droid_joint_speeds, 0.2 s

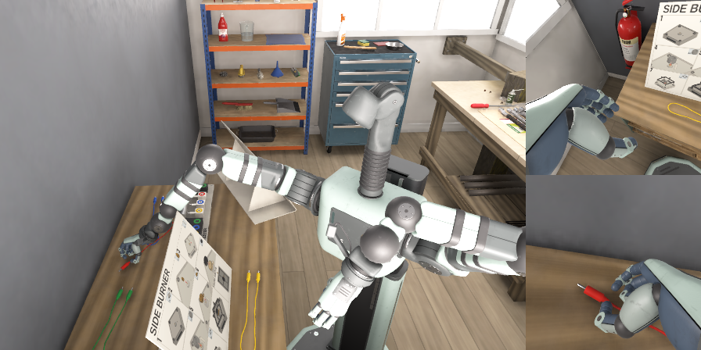R joints 127 44 -21 83 5 12 37, 494 -631 872, 45 8 -89, 18 -98 0, 10, tips 14 23 90, 15 56 92, 6 37 62, -9 34 55. L joints 148 39 74 116 66 -29 15, 410 81 1170, -22 -44 -87, -94 -12 31, 44, tips 12 -11 104, 17 -67 105, 3 -68 105, -11 -68 102. Torso joints 721. Base. Camera 881 337 1839, -63 -55 -55, -66 75 -1

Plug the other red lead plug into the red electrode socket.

[-0.22, 0.02, 0.13, -0.11, -0.01, 0.05, 0.03, 0.87, 0.000, 0.000, 0.000, 0.000, 0.000, 0.000, 0.000, 0.000, 0.000, 0.000, 0.000, 0.000, 0.01, 0.01, 0.00, 0.01, 0.00, 0.00, 0.01, 0.45, 0.000, 0.000, 0.000, 0.000, 0.000, 0.000, 0.000, 0.000, 0.000, 0.000, 0.000, 0.000, 0.000, 0.000, 0.000, 0.00]
